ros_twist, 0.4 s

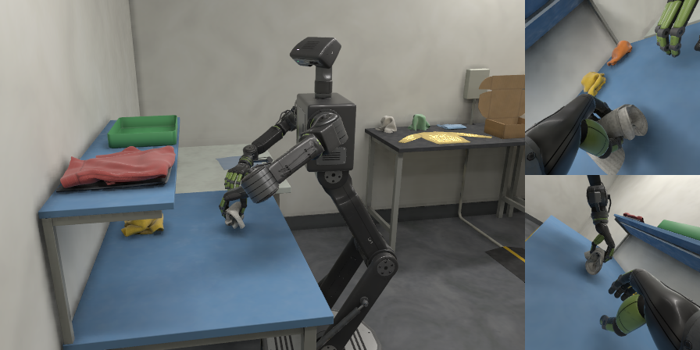R 341 -175 892, 21 44 -87, 36 80 49, 42, tips 15 18 125, 21 75 125, 4 76 125, -13 76 122, -28 78 110. L 364 49 886, 14 -5 -99, -92 36 -15, 25, tips 16 -27 124, 20 -66 126, 4 -67 125, -12 -62 122, -28 -63 109. Base. Camera 359 1653 1574, -6 -95 -31, -100 7 -1

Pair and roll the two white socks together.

right_twist: {linear: {x: 0.000, y: 0.000, z: 0.000}, angular: {x: 0.00, y: 0.00, z: 0.00}}
right_gripper: {position: 0.042}
right_thumb: {thumb_x: 0.000, thumb_y: 0.000, thumb_z: 0.000}
right_index: {index_x: 0.000, index_y: 0.000, index_z: 0.000}
right_middle: {middle_x: 0.000, middle_y: 0.000, middle_z: 0.000}
right_ring: {ring_x: 0.000, ring_y: 0.000, ring_z: 0.000}
right_little: {little_x: 0.000, little_y: 0.000, little_z: 0.000}
left_twist: {linear: {x: 0.029, y: -0.028, z: 0.088}, angular: {x: 0.02, y: 0.06, z: 0.00}}
left_gripper: {position: 0.026}
left_thumb: {thumb_x: -0.001, thumb_y: 0.005, thumb_z: 0.000}
left_index: {index_x: 0.002, index_y: -0.008, index_z: -0.001}
left_middle: {middle_x: 0.000, middle_y: -0.005, middle_z: 0.000}
left_ring: {ring_x: 0.000, ring_y: -0.011, ring_z: 0.000}
left_little: {little_x: 0.000, little_y: -0.013, little_z: 0.000}
cmd_vel: {linear: {x: 0.000, y: 0.000}, angular: {z: 0.000}}
